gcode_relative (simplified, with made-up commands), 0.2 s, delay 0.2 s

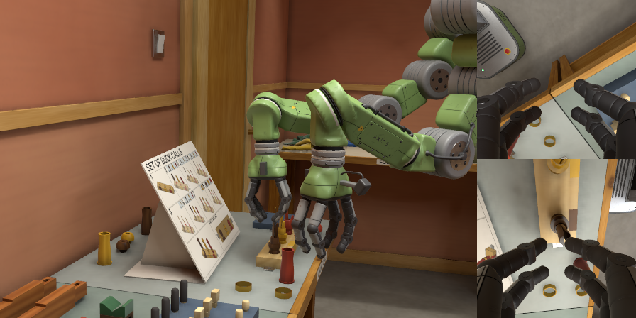R 493 112 944, -8 7 -99, -100 1 8, 19, tips 19 -17 147, 18 17 147, -18 17 147, -18 -17 147. L 321 440 982, 0 0 -100, 57 82 0, 36, tips 18 26 146, 18 -26 147, -18 -26 147, -18 26 147. Base. Camera 205 1490 1301, 26 -95 -15, -96 -26 3

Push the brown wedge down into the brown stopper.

T1 G91 G1 X0.8 Y-0.5 Z-4.0 A0.0 B0.0 C0.0 S18.9
T2 G91 G1 X0.0 Y0.0 Z0.0 A0.0 B0.0 C0.0 S35.8
